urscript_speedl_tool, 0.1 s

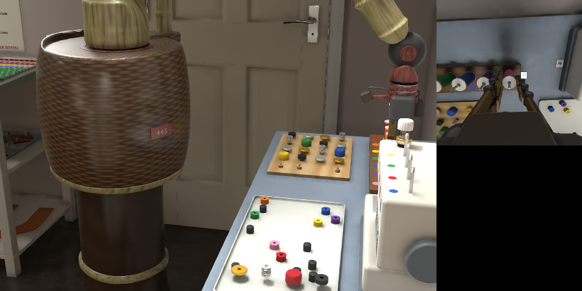R 422 532 1333, 0 100 0, -23 0 -97, 29. Base. Camera 608, 0 34 94, 100 1 0

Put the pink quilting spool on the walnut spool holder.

speedl(in_tool([0.000, 0.000, 0.000, 0.00, 0.00, 0.00]), a=5)
rq_move(175)
set_base([0.000, 0.000, 0.00])
